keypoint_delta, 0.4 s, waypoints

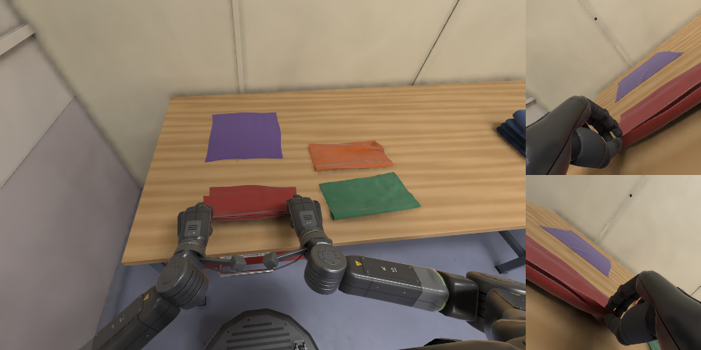R 85 558 323, -6 85 52, -9 -52 85, 0, tips 16 44 122, 21 58 125, 4 57 124, -13 53 122, -28 55 109. L -150 558 299, -6 86 51, 8 52 -85, 0, tips 17 -45 122, 22 -60 126, 4 -58 124, -13 -54 122, -28 -56 109. Base. Head -6 49. Camera 1388, 0 77 64, 100 0 0

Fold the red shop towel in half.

R502509483499497506499496505t502517492i499486495m500495498r500499500l500500500 L501510483500496507500495506t501485493i498513496m500504498r500500500l500500500 B500500500
